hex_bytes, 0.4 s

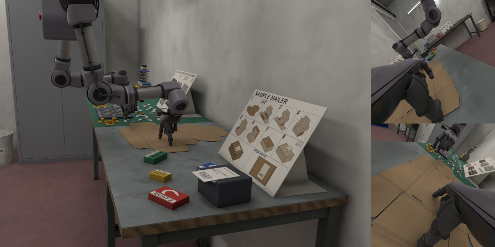R -75 407 1419, 0 100 0, -37 0 93, 72, tips 15 -12 122, 26 107 124, 5 44 74, -11 40 66, -27 38 59. L -291 363 1641, 12 94 -33, -34 35 87, 33, tips 15 -13 111, 24 -79 112, 5 -43 75, -11 -40 66, -27 -38 59. Base. Camera 420, 1 23 97, 100 -3 0

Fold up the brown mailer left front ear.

8008008008008008006697F67F280780080080080080080080080080080080080080D9119C97E47F3808A6C800800800800800800800800800800800800800800800800800800
